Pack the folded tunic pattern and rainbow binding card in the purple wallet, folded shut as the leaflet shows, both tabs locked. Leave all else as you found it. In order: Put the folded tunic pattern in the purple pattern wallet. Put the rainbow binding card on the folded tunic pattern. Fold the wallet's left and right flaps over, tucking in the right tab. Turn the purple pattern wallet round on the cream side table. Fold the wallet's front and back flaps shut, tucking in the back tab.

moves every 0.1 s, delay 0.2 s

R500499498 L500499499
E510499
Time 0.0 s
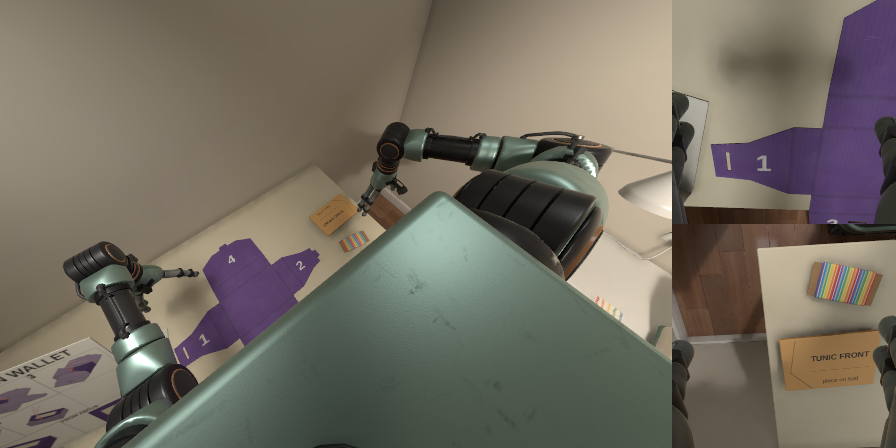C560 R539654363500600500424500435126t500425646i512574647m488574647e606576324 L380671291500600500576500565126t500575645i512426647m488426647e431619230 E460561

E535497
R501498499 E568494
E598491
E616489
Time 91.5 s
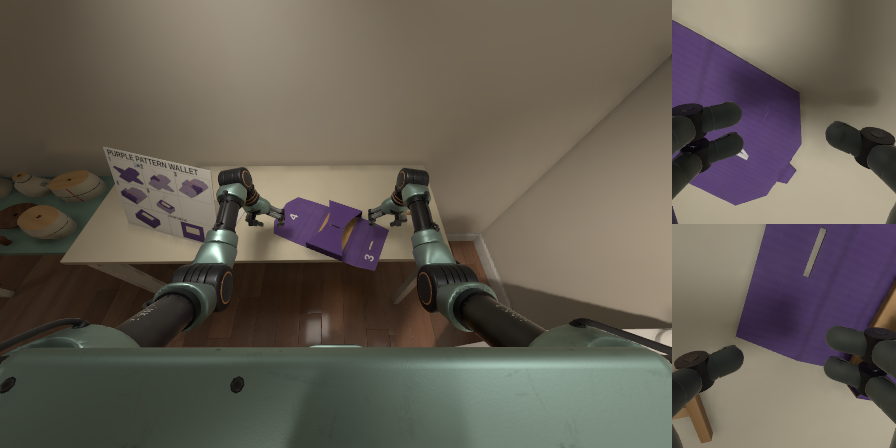C557 R548677367481598500402481499054t500464634i512535635m488535635e561615287 L443676366519598500402519499055t500537634i512465635m488465635e437614286 E500557

hold
R500499500
hold
hold
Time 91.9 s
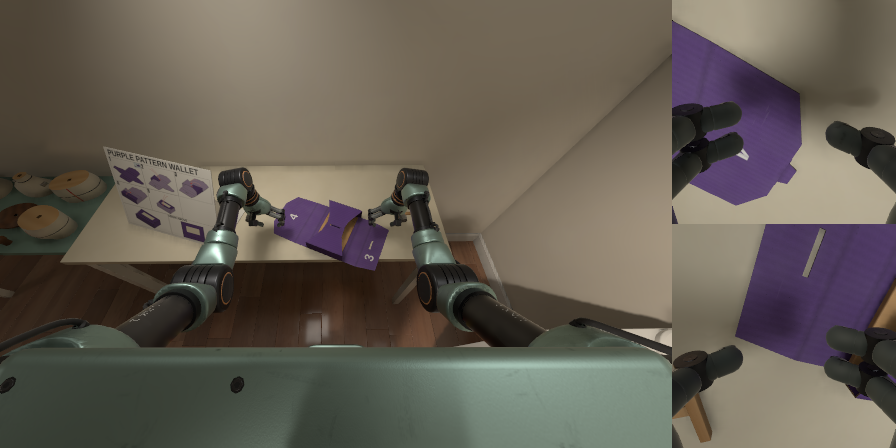C557 R547677367481598500402481499054t500464634i512535635m488535635e561614287 L443676366519598501402519499055t500537634i512465635m488465635e437614286 E500557

R500499499
B500506495
B500517483
B501531469
B503544457
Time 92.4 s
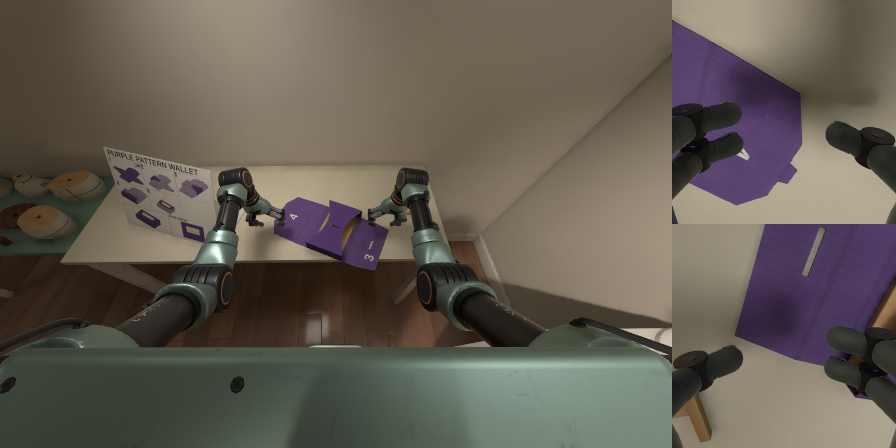C557 R547677367480598500402480499054t500464634i512535635m488535635e560614288 L443676366519598501402519499055t500537634i512465635m488465635e436614286 E500557

B504553449
B504560442
B504562439
B505561439
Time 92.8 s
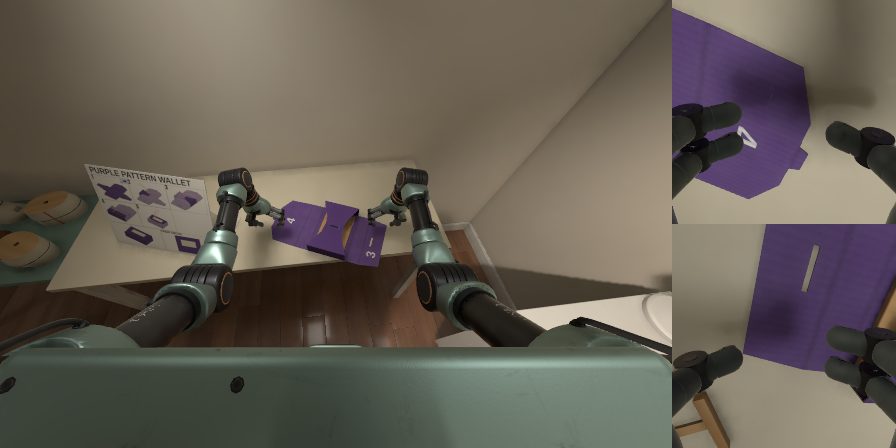C556 R547677368480598500402480499054t500464634i512535635m488535635e560614288 L443676366519598501402519499055t500537634i512465635m488465635e436614286 E500557

B504555444
B503549450
B502538462
B501525475
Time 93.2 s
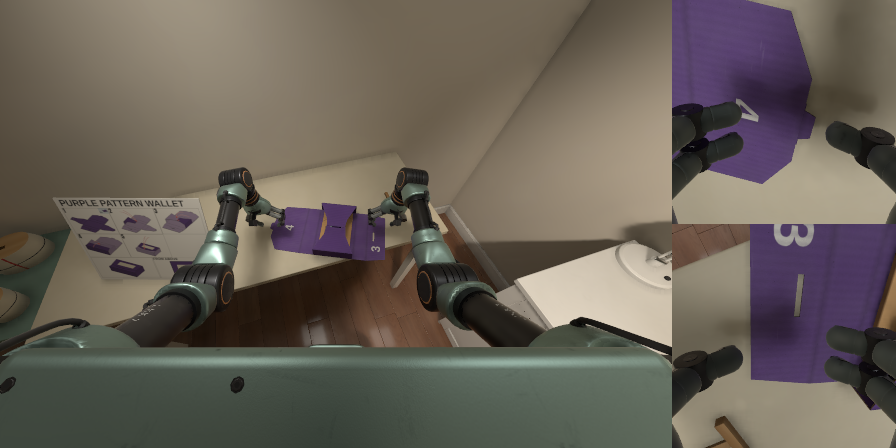C557 R548677368481598500402481499054t500464634i512535635m488535635e562614288 L444676366519598501402519499055t500537634i512465635m488465635e438614286 E500557

B501512488
L503498498500500501500
hold
hold
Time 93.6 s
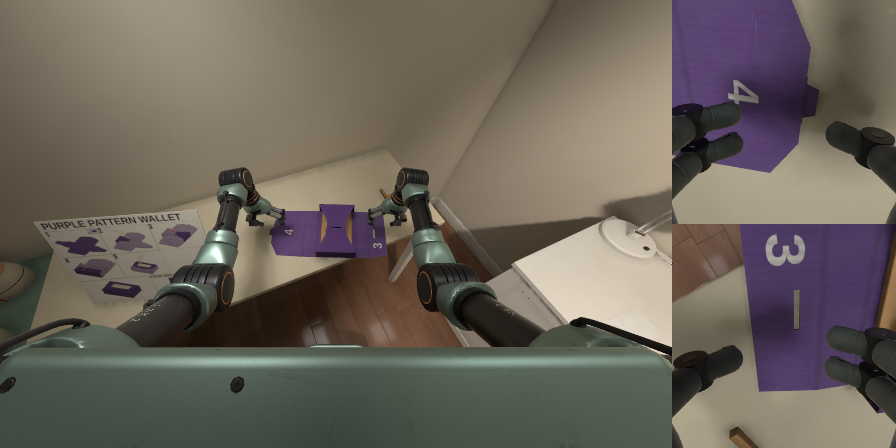C557 R548677367481598500402481499054t500464634i512535635m488535635e563614287 L444676366520598501402520499055t500537634i512465635m488465635e439614286 E500557

L499499499
hold
hold
hold
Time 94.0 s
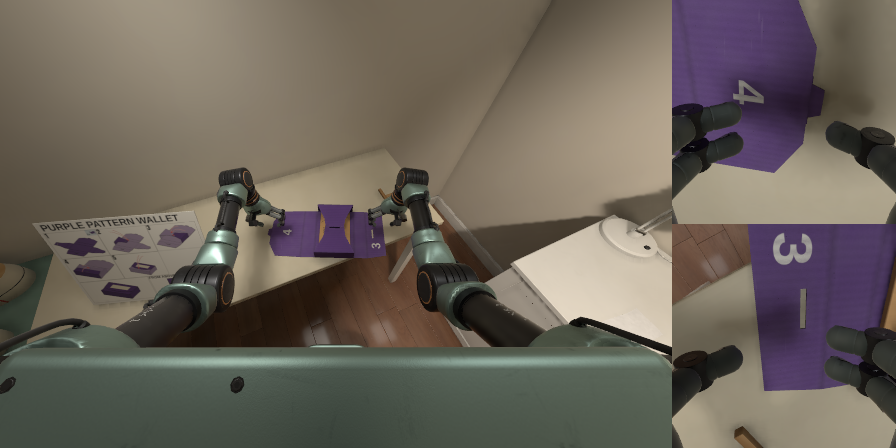C557 R547677367481598500402481499054t500464634i512535635m488535635e560614287 L443676366519598500402519499055t500537634i512465635m488465635e436614286 E500557

hold
R499510493500502500500 L501510500500502500500
R497520488500503500500 L501521501500503500500
R497523490 L500524500
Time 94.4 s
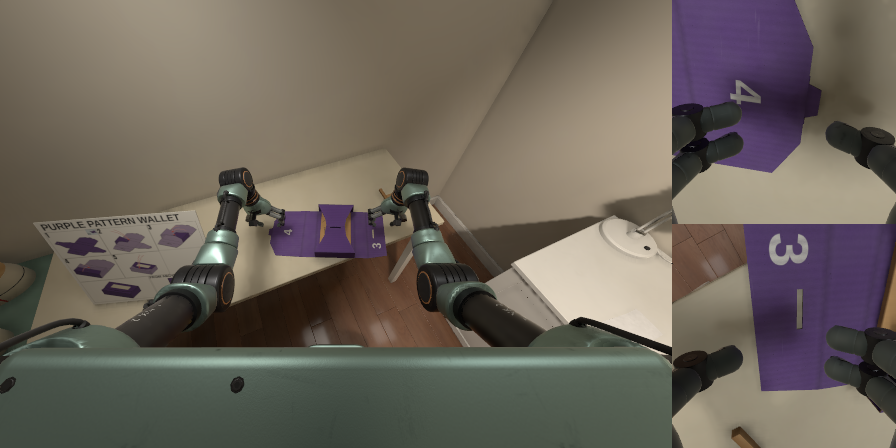C557 R547677367481598500402481499054t500464634i512535635m488535635e561614287 L443676366519598500402519499055t500537634i512465635m488465635e437614286 E500557

R499519496 L500519500
R500514499 L500514499
R501509499 L500508499
R501505499 L500505499
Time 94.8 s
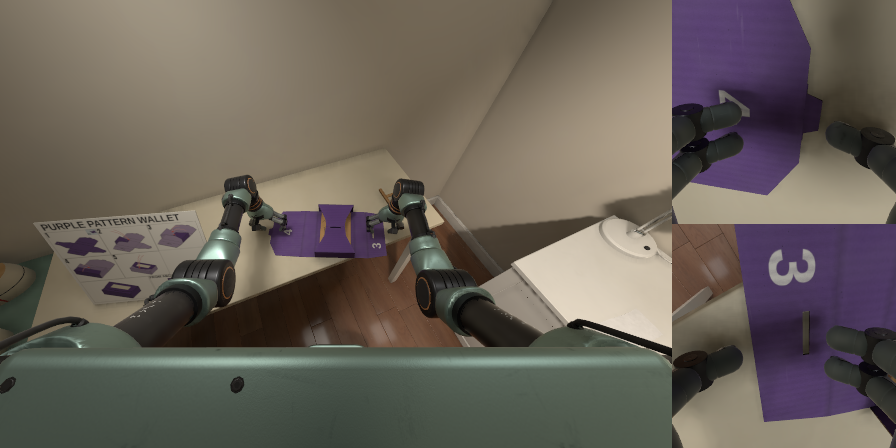C557 R546686364481598500402481502054t500464634i512535635m488535635e560616285 L443686366519598500402519502055t500537634i512465635m488465635e438612288 E500557

R501503499 L500503499
R500501499
hold
hold
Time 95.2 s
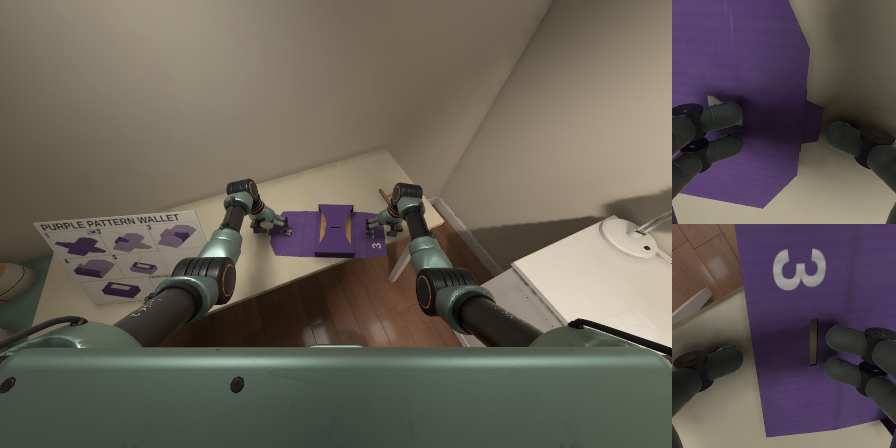C557 R547689364481598500402481502054t500464634i512535635m488535635e561616286 L443689367519598500402519502054t500536634i512465635m488465635e438612289 E500557

R496499499 L504499499
R493499499t500499501 L507499498
R492499499 L508499498
R493499499 L507499498
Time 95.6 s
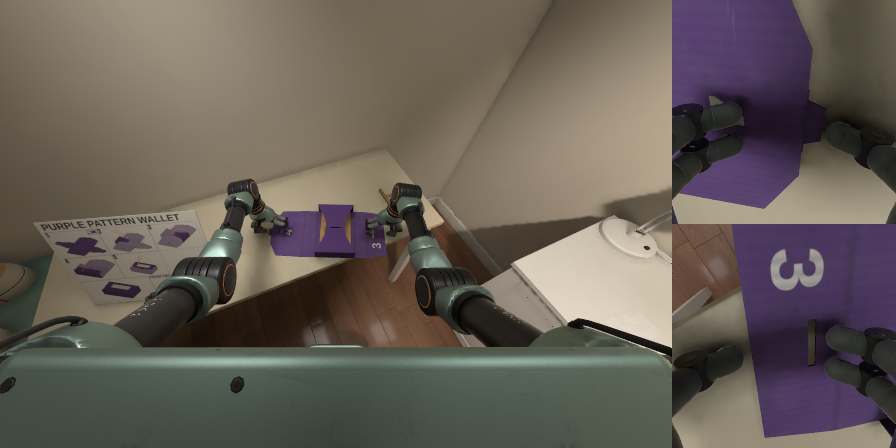C557 R545689364481598500402481502054t500464633i512535635m488535635e560615286 L444689367519598500402519502054t500536634i512465635m488465635e438612289 E500557

L505499499
Lt500499500
hold
Lt500497500
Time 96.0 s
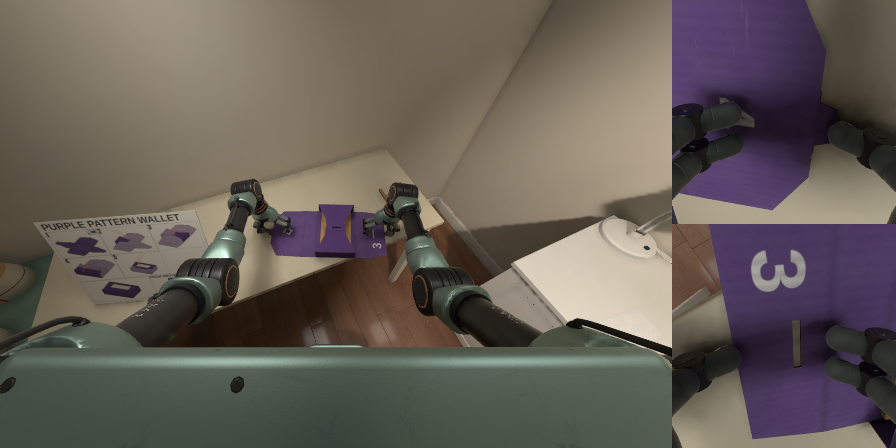C557 R544689365481598500402481502056t500462634i512535635m488535635e559615286 L446689367518598500402518502056t500538634i512465635m488465635e440612289 E500557

hold
R498501499t500502500 L503500499500500501500t500496500
R497501499 L504500499500500503500
L505500499500501507500
Rt500503500 L506501499500501510500t500495499
L506501499501500512500
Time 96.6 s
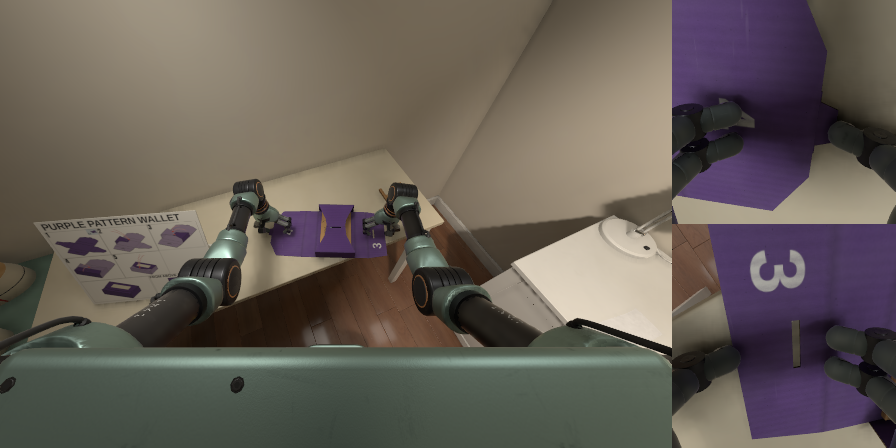C557 R544689365482598500402482502056t500462634i512535635m488535635e559615286 L446689367515599500401515502056t500538635i512465635m488465635e441612289 E500557

Rt500504500 L506500499501500512500t500494498
L506499499500500510500t500493498
L505499499500500508500t500492498
Rt500504500 L505499499500500506500
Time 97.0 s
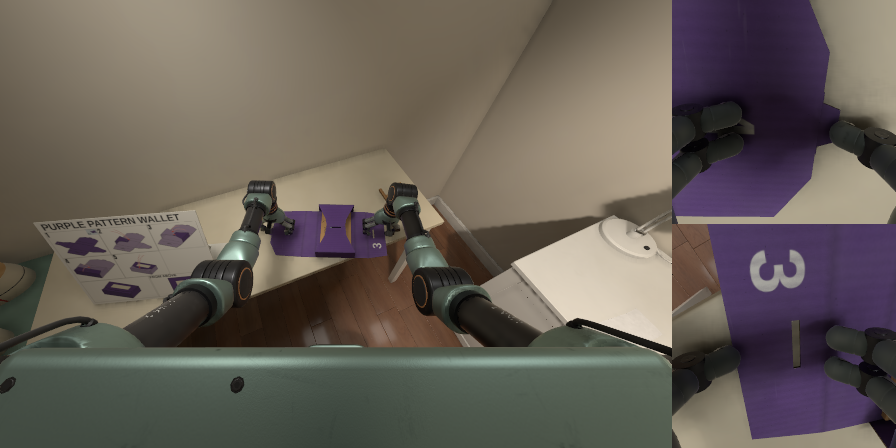C557 R544689365482598500402482502056t500462634i512535635m488535635e558615286 L447689367497600500400497502057t500540635i512465634m488465635e447613288 E500557

R498501499t500505500 Lt500491497m500499501
R499501499 L504498499500500500500t500491497i500499501
L504497499500500496500t500490497
R499500499 L505495499500500491500
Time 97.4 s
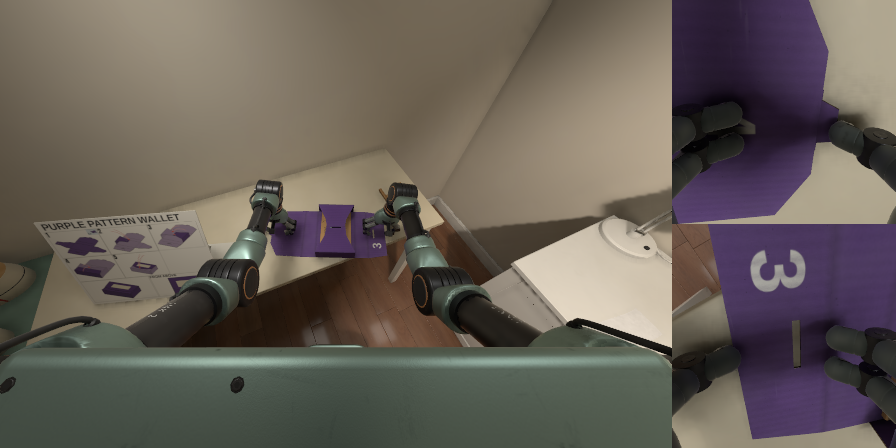C557 R544689365482598500402482502055t500463634i512535635m488535635e558615286 L447689367490600500401490502056t500539635i512465634m488465635e450613289 E500557

Rt500505499 L504494499500500487500
L501493499500501485500
Rt500503499 L496490499499501486500t500498500
Rt500499500 L489489500500500488500t500505502
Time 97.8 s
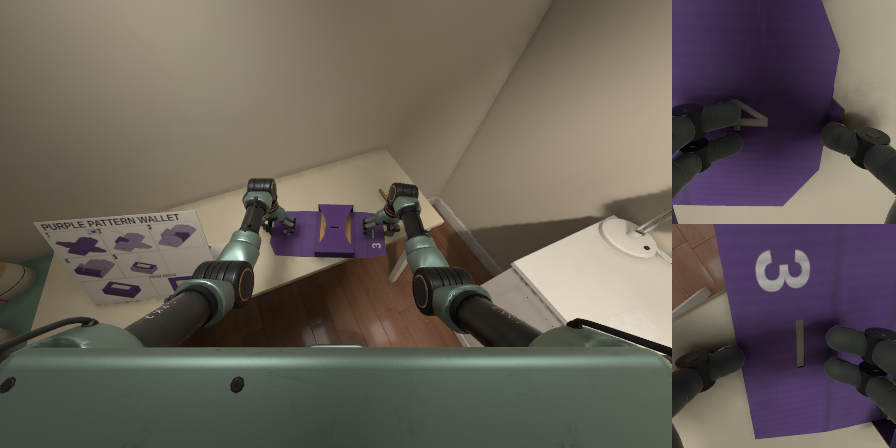C557 R543689365481598500402481502052t500466634i512535635m488535635e559615286 L449687367503600500400503502050t500531632i512464635m488464635e447613288 E500557

L484493499500500491500t500506502
Rt500498501 L483500498t500505501
Rt500497500 L485504499
Rt500498500 L491508500
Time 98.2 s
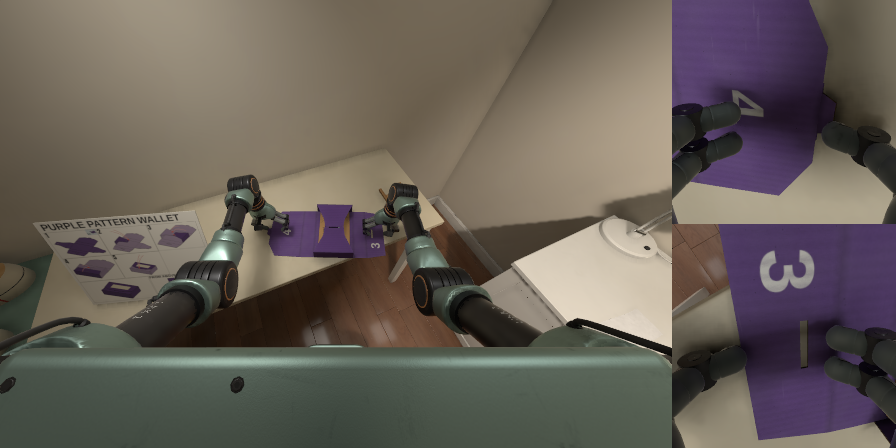C557 R543689364481598500402481502052t500466633i512535635m488535635e559615286 L444684366519598500402519502053t500535634i512464635m488464635e439613288 E500557

L499510499
Rt500499500 L507507499
L511503498
Rt500498501 L511500499
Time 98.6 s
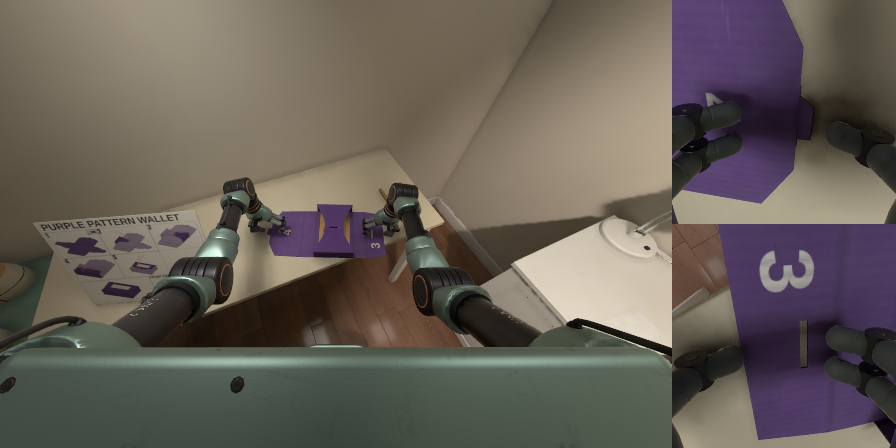C557 R543689364481598500402481502053t500465633i512535635m488535635e559615286 L442688366519598499402519502055t500536634i512464635m488464635e437612289 E500557

L509499498
L508499498
R500500499 L509499498
L510499499t500498500
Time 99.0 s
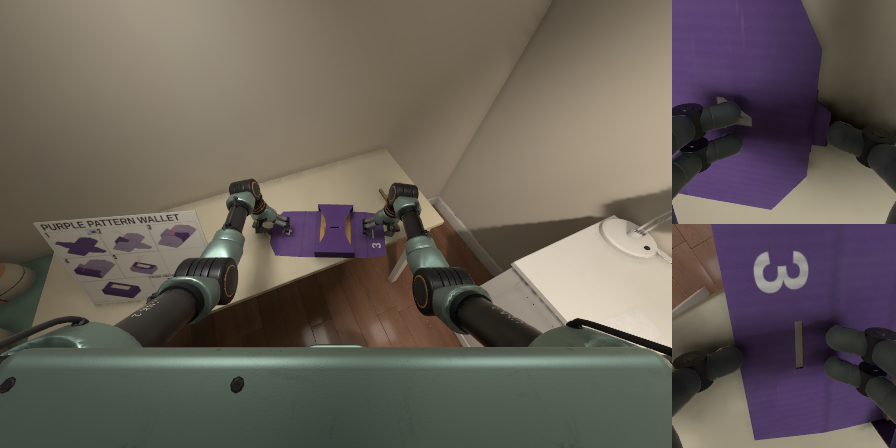C557 R544689364481598500402481502055t500463634i512535635m488535635e559615286 L445689366519598500402519502056t500538634i512464635m488464635e439612289 E500557

L510500499t500497500
L507500499t500496500
Rt500501500
Lt500497500
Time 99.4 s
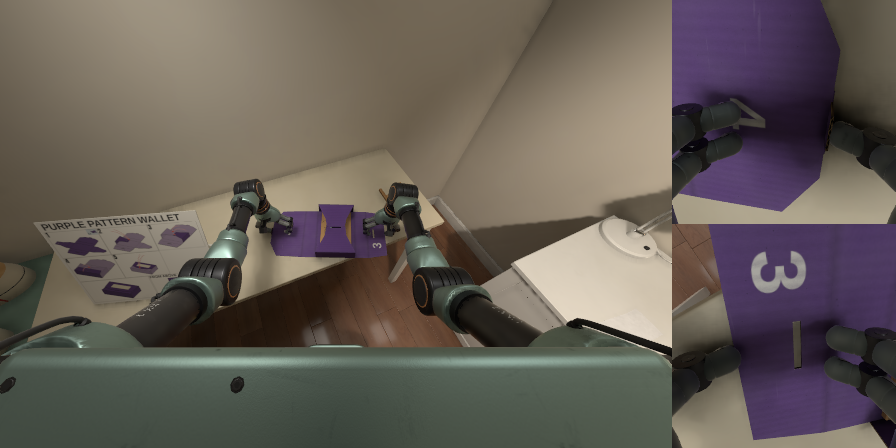C557 R544689365481598500402481502055t500463634i512535635m488535635e559615286 L448689367518598500402518502056t500538634i512464635m488464635e441612289 E500557

Rt500501501 Lt500497500
hold
Rt500501501
L499499499
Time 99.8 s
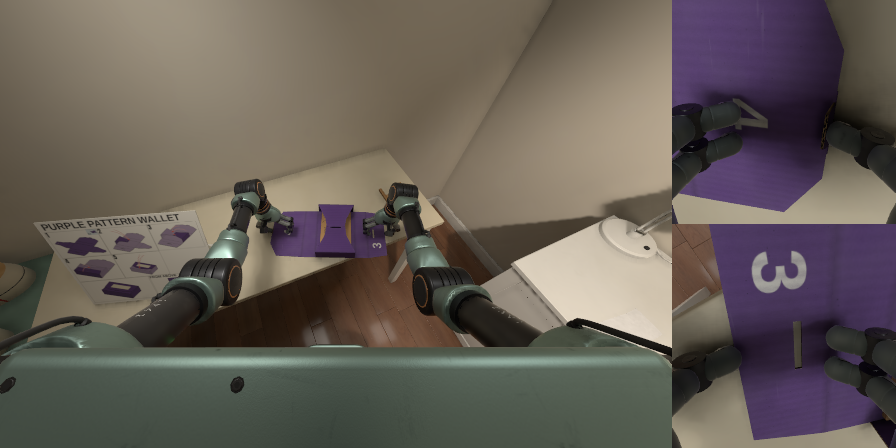C557 R544689365481598500402481502055t500463634i512535635m488535635e559615286 L449688367518598500402518502055t500537634i512464635m488464635e441612289 E500557

L495499499
L492499499
Rt500501500 L491498500
L494496500t500499499
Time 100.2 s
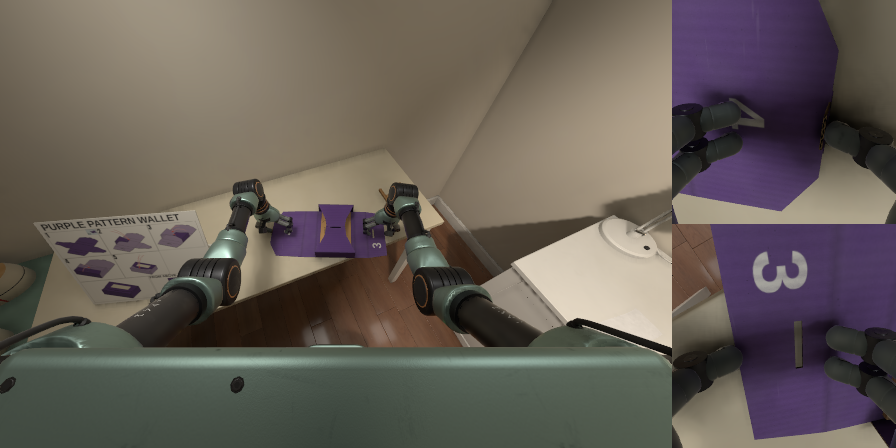C557 R544689365481598500402481502054t500464634i512535635m488535635e559615286 L447688367519598500402519502054t500535634i512464635m488464635e440612289 E500557

L499495499t500501500
L504496498
L507496498
L509497499t500501500
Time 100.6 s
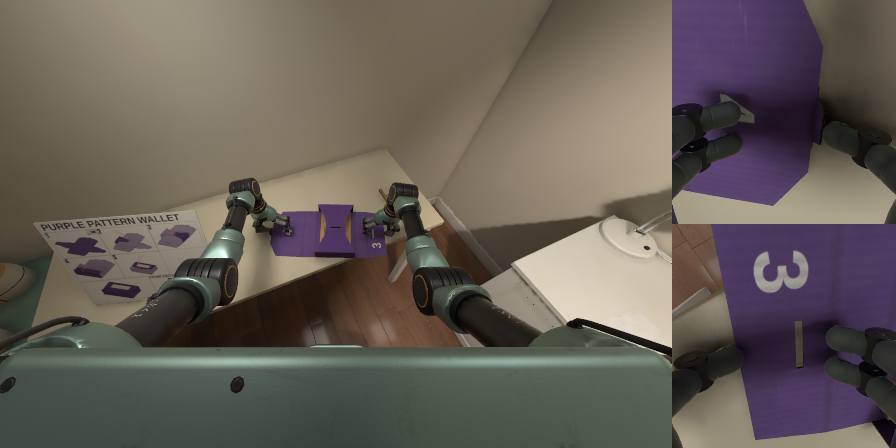C557 R544689365481598500402481502054t500464634i512535635m488535635e559615286 L446687367519598500402519502054t500535634i512464635m488464635e439612289 E500557

L508499499
L507500499
L506501499
L505501498
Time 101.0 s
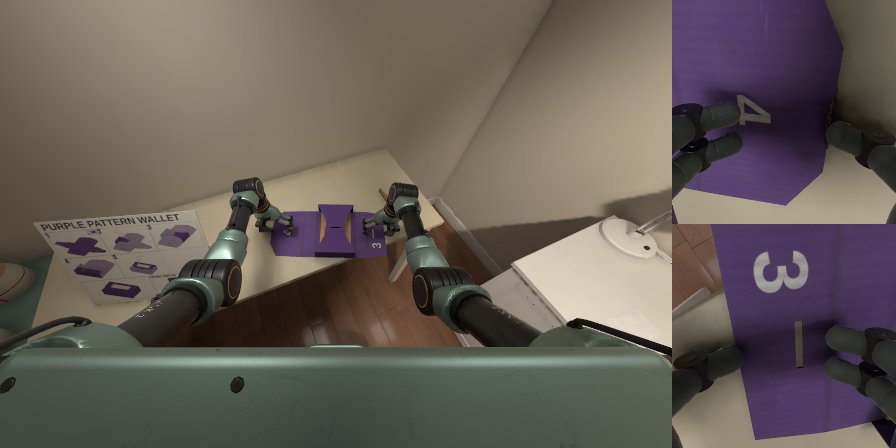C557 R544689365481598500402481502054t500464634i512535635m488535635e559615286 L449687367519598500402519502056t500537634i512464635m488464635e441613289 E500557

L504502498
L504503498t500497500
Lt500497500
hold
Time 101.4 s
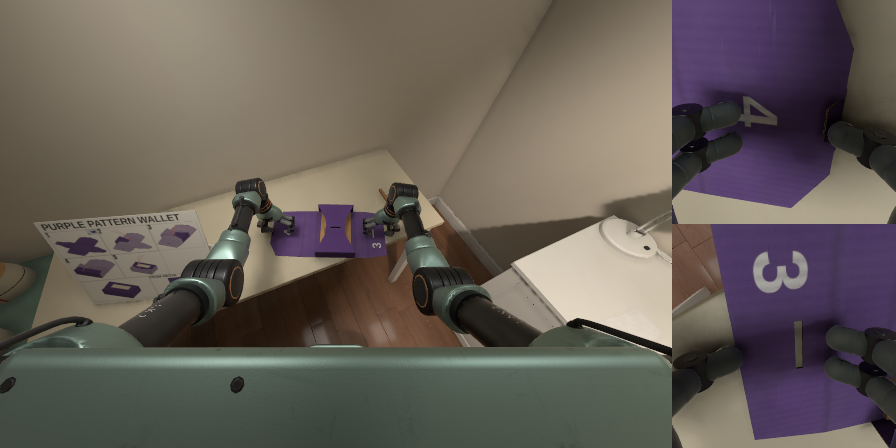C557 R544689365481598500402481502054t500464634i512535635m488535635e559615286 L450687367518598500402518502057t500538634i512464635m488464635e442613289 E500557

L500501499
L500498499t500498500
L500494499t500499500
L498491499
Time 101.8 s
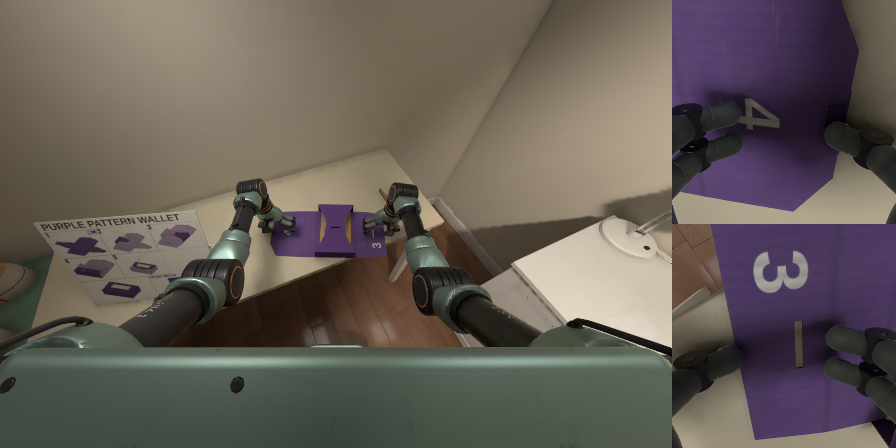C557 R544689365481598500402481502054t500464634i512535635m488535635e559615286 L450688367518598500402518502054t500535634i512464635m488464635e442613289 E500557

L496490499
L493492499t500501500
L490496499
L489502500
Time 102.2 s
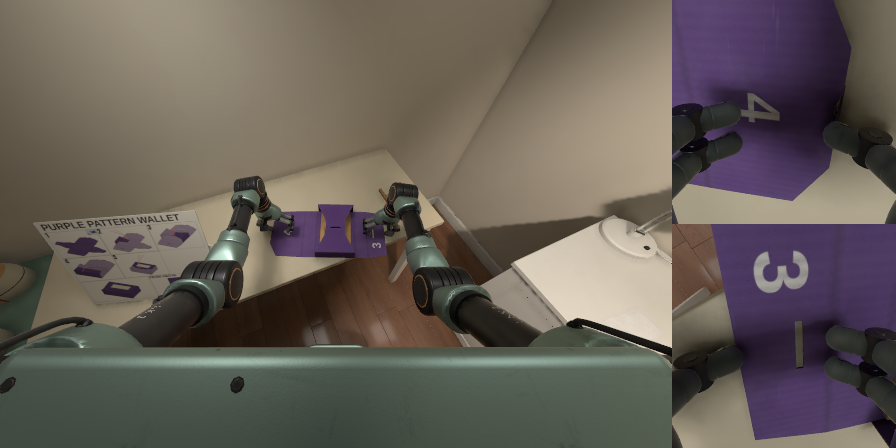C557 R544689365481598500402481502054t500464634i512535635m488535635e559615286 L450685366519598500402519502053t500535634i512464635m488464635e442613288 E500557

L491507500
L496509499
L501508499
L506505499
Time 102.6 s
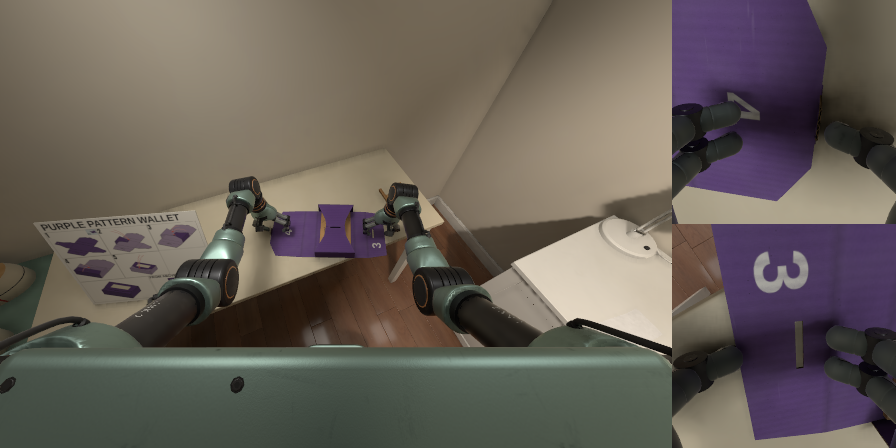C557 R544689365481598500402481502054t500464634i512535635m488535635e559615286 L446687366519598499402519502054t500536634i512464635m488464635e439613289 E500557

L509501499
L508500499
hold
hold
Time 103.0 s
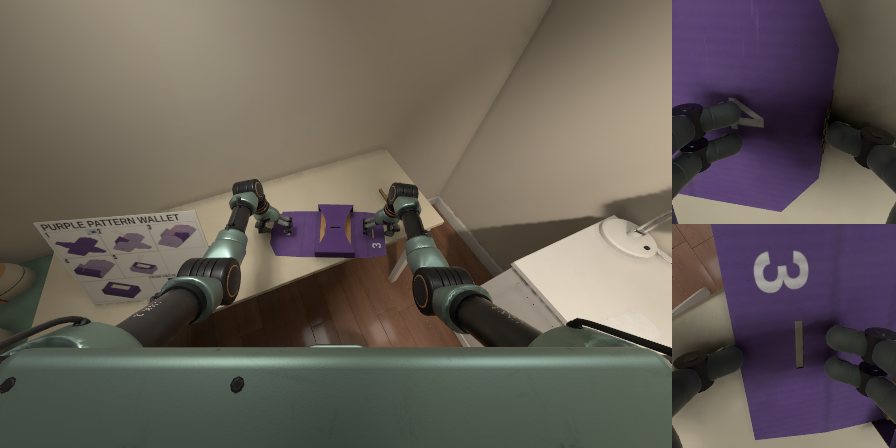C557 R544689365481598500402481502054t500464634i512535635m488535635e559615286 L448689367519598500402519502055t500536634i512464635m488464635e440612289 E500557

hold
R496500499 L505499498
R493499499 L509499498
R492497499 L509500498
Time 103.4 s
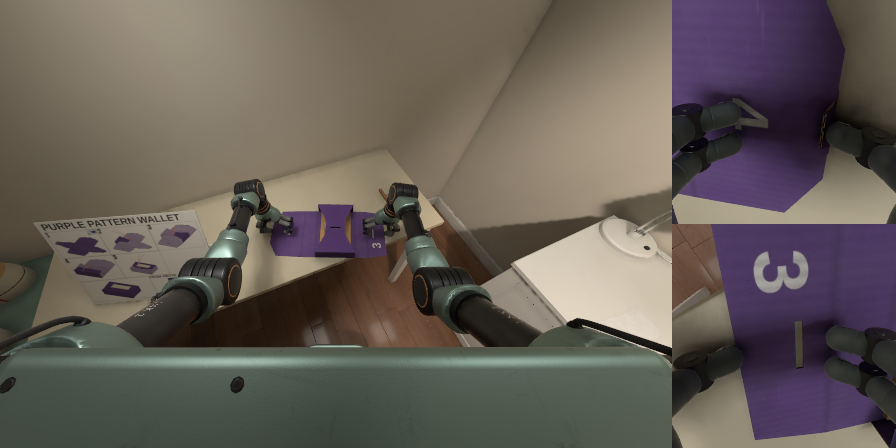C557 R544689365481598500402481502054t500464634i512535635m488535635e559615286 L449689367518598500402518502056t500537634i512464635m488464635e441612289 E500557

R493495499 L508500498t500495500
R494491499t500506499 L507501498t500493500
R495487499t500508498 Lt500491500
R495485499t500510497 L505501498500500498500t500490499
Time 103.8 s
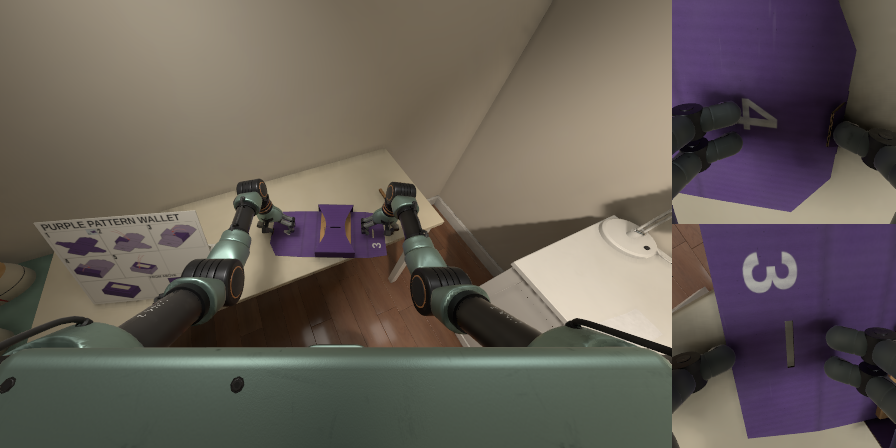C557 R542688365482598500402482502060t500458635i512535635m488535635e558615286 L450688367518598500402518502061t500542635i512464635m488464635e442613289 E500557

R494484499t500511497 Lt500489499
R492484500t500511497 L503502498t500488498
R491484500t500512497 L502502498t500487498
R489486499 L500502499t500487497
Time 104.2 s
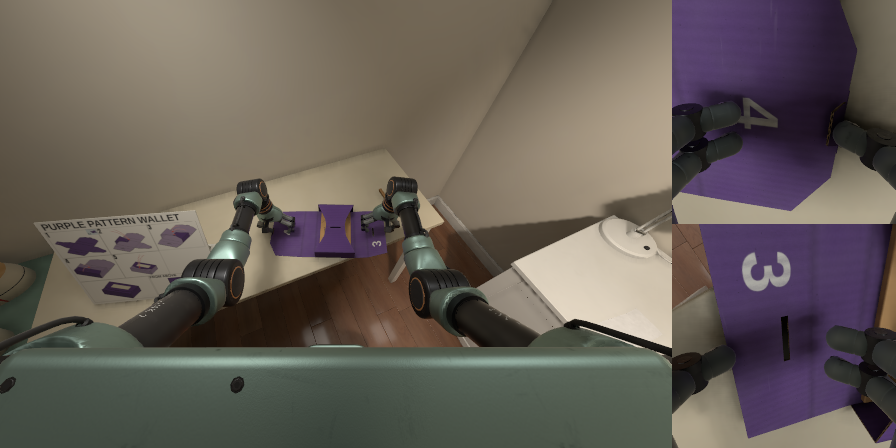C557 R541682365482598501402482502059t500459635i512535635m488535635e557616285 L450688367518598500402518502060t500541635i512464635m488464635e442613289 E500557

R488488499t500513497 L498501499t500488497
R485490499t500513497 L497501499t500489497
R486491499t500514497 L497500498t500490497
R499490499500500502500t500513497 L496500498
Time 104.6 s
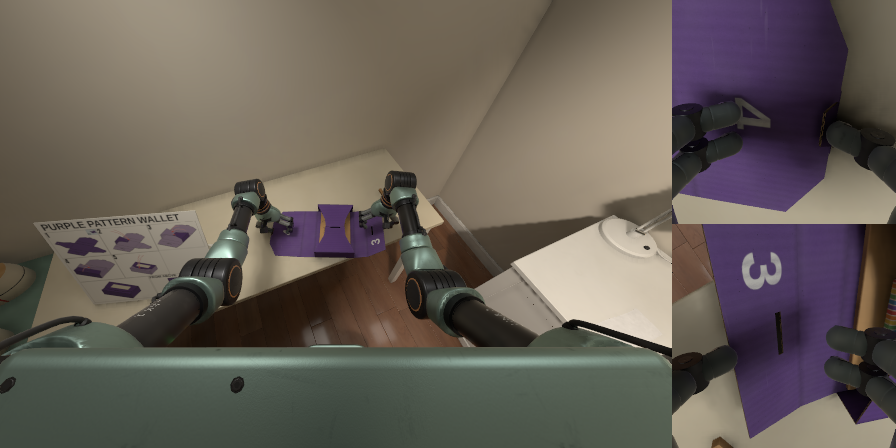C557 R539676365482598501402482502057t500461634i512535635m488535635e555616285 L448689367518598500402518502055t500537634i512464635m488464635e441612289 E500557

R514490498500500503500 L496499499
R523500498t500498501 L496498499t500500501
R523512498t500492502 L498498499t500506502
R517521498500500501500t500491502 Lt500508502
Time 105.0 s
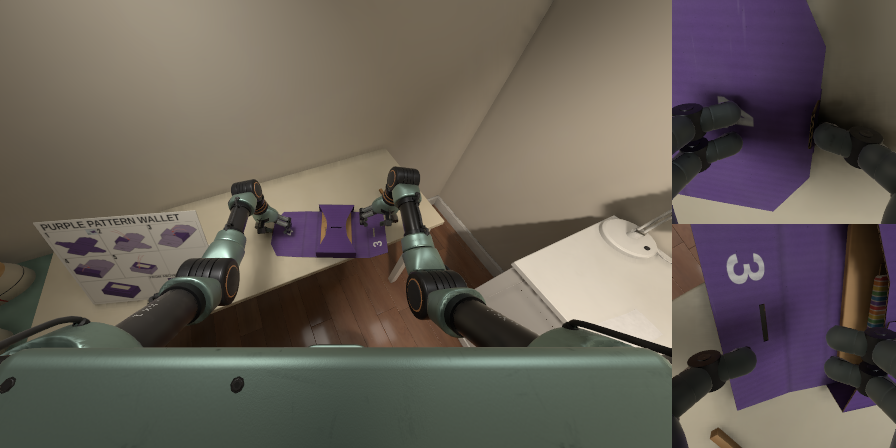C557 R541673364480598501402480502044t500474631i512535635m488535635e556616284 L447689366519598500402519502046t500528631i512464635m488464635e440612289 E500557

R512522499500500502500 L500499499
R507514499t500498500
R503504499 L501499499t500501500
Rt500499500
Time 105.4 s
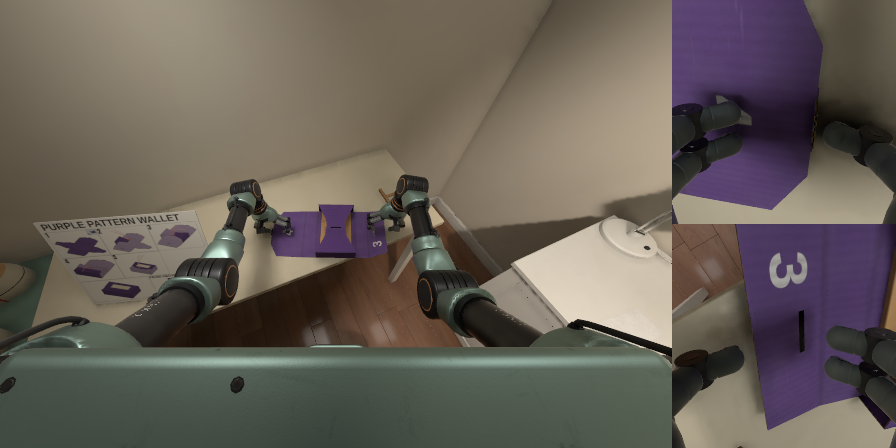C557 R547681364478597500403478502053t500465633i512535635m488535635e561616285 L446689366519598500402519502054t500535634i512464635m488464635e439612289 E500557

Rt500499501 Lt500501501
R499500499 L501499499
R496502499500500499500 L504499499
R493504500500500498500 L508499498t500502500
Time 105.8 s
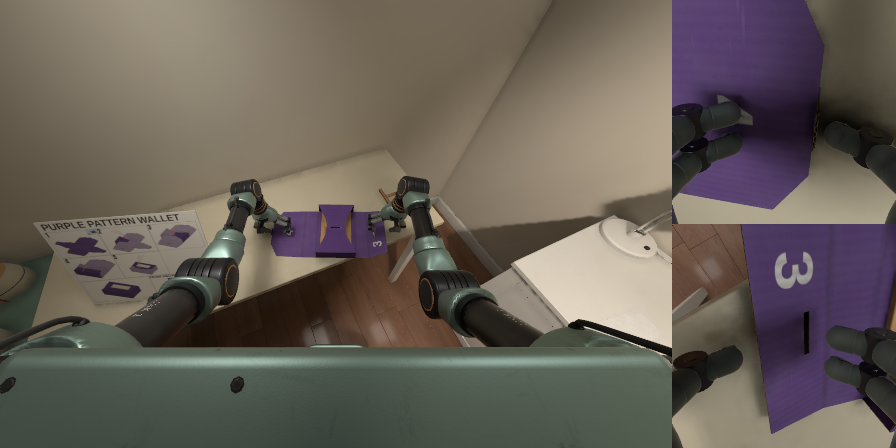C557 R547682364477597500403477502054t500464634i512535635m488535635e562616285 L446689367519598500402519502054t500535634i512464635m488464635e439612289 E500557

R491504500 L508500498
R491502499 L507500498
R493497499
R493492499 L503500499
